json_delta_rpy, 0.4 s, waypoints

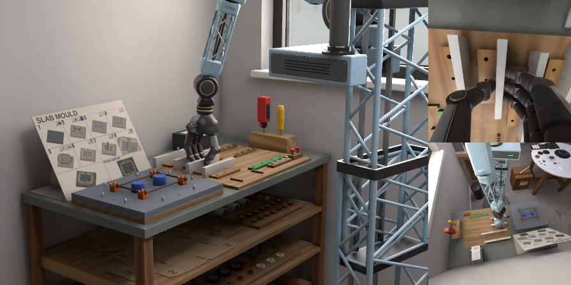R 670 75 912, 5 2 -100, 98 21 5, 10, tips 0 -18 175, 30 16 177, 0 16 177, -30 16 177. Base. Camera -1216 1608 1543, 75 -63 -23, -64 -76 -1

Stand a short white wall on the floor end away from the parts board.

{"arm": {"position": {"x": -0.2, "y": 0.0, "z": 21.1}, "grip": 0.00, "thumb": {"thumb_x": 0.0, "thumb_y": 25.3, "thumb_z": -12.1}, "index": {"index_x": 0.0, "index_y": -13.6, "index_z": -5.7}, "middle": {"middle_x": 0.0, "middle_y": -15.0, "middle_z": -5.0}, "ring": {"ring_x": 0.0, "ring_y": -13.6, "ring_z": -5.7}}, "base": {"forward": 0.3, "left": 0.0, "turn_left": 0.0}}
